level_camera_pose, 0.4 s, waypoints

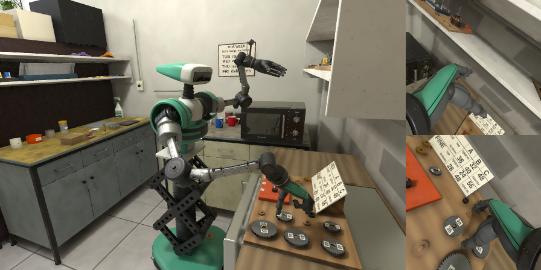R 303 488 676, 0 100 1, 100 0 7, 85, tips 15 -4 125, 24 97 125, 6 97 125, -10 41 66, -21 39 60. L 398 10 1233, 45 41 -79, -86 -4 -51, 96, tips 15 12 123, 21 -106 124, 4 -106 125, -13 -107 122, -28 -104 102. Base. Camera 1409, -1 28 96, 100 3 0
R576622419500600501600500507085t500500500i500500500m500500500r500500500l500500500 L600503558545541421414496449096t500500500i500500500m500500500r500500500l500500500 B500500500

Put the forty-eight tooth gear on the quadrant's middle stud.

R573623400499600500599501515085r500500499l499500499
